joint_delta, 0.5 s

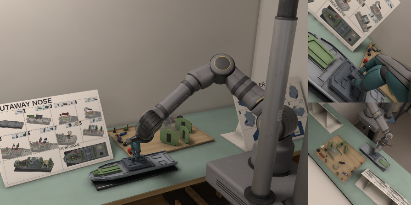R joints -15 54 57 102 85 -68 -63, 377 364 71, 0 0 -100, 100 -3 0, 1, tips 13 30 104, 14 49 105, 6 38 53. Torso joints 576. Base. Camera -669 817 710, 84 -42 -34, -44 -90 2

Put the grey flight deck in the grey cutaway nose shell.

R496507492498495499511499t502511496i501490496m500500500
